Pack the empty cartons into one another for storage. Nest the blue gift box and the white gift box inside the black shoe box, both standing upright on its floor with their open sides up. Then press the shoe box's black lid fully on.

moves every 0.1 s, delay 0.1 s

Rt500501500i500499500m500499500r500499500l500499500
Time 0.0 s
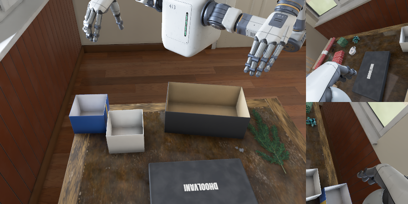C541 R461587439500600500434500425096t515488623i521606624m504606625r487607622l472604602e448564514 L575592403499600500566501575096t515512623i521394624m504394625r487393622l472396602e621597449

R498506501499498501500t500512501i500488501m500488500r500488500l500491505
R494515503499494502500t500511501i500487501l500492504
R488528505498489504500t500514501i500487501m500488500r500489500
R483539507497484507500t500513500i500488500m500488500r500488500l501490504
R480548509496480508500t500513500i500489500m500488500r500488500l500487502
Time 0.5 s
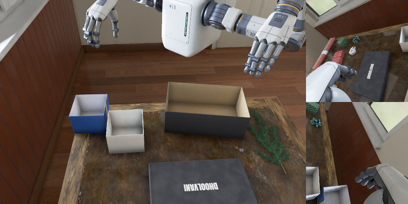C541 R456598441493600496447493415071t515504625i521589626m504591625r488592622l473592608e440572521 L575592403499600500566501575096t515512623i521394624m504394625r487393622l472396602e621597449

R479554511495478509500t500512500i500490500m500488500r500488500l500487501e474536537
R477557511495477509500t500505500i500495500l500493500e479536540
R477556511495477509500t501512499i500494499m500497499r500494500l500498499
R478555511495478509500t500502500i500495500m500495500r500495500l500498500
R479551510495479508500t500503500
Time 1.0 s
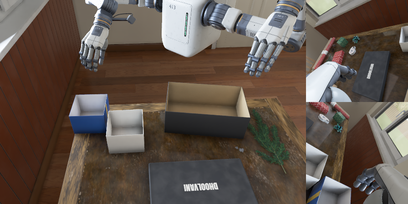C541 R444628446481596482489479403043t516519624i521577625m504579625r488578622l473579609e430592542 L575592403499600500566501575096t515512623i521394624m504394625r487393622l472396602e621597449

R483541508496483507500t501514497i500491499m500494499
R487530506497488505500t500502500i500498500m500499500
R493516503498493503500t500497500i500502500
R497506501
hold
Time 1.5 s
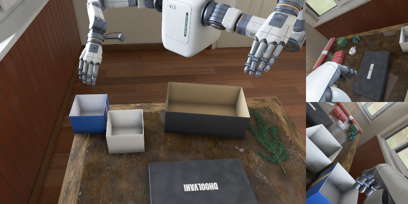C541 R438641448477594473510474404040t515520624i521575625m504575625r488576622l473578609e429599550 L575592403499600499566501575096t515512623i521394624m504394625r487393622l472396602e621597449

hold
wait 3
R500500499
hold
hold
R500501500
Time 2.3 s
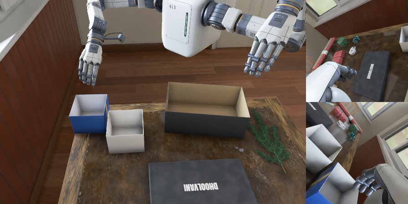C541 R438641448477594473510475404042t515518624i521575625m504575625r488576622l473578609e429599550 L575592403499600500566501575096t515512623i521394624m504394625r487393622l472396602e621597449

R498508500
R496516499
R496524499
R496528499e501508497
R497528499e501508498
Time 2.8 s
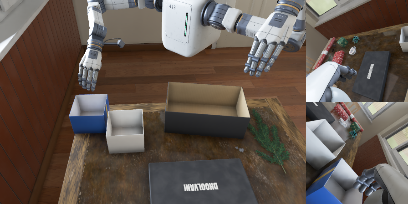C541 R436651447477594473510475404042t515518624i521575625m504575625r488576622l473578609e430602549 L575592403499600499566501575096t515512623i521394624m504394625r487393622l472396602e621597449

R499526499e502512496
R500523500
R500518500
R500511500
hold
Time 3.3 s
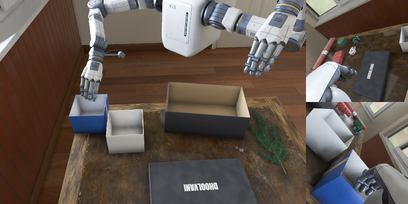C541 R435662447477594473510475404042t515518624i521575625m504575625r488576622l473578609e431608548 L575592403499600499566501575096t515512623i521394624m504394625r487393622l472396602e621597449

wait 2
Rt500504500i500495500m500495500r500495500l500496500
hold
Ri500495500m500495500r500495500l500496500
Rt500503500i500495500m500495500r500495500l500496500
Rt500503500i500495500m500495500r500495500l500495500
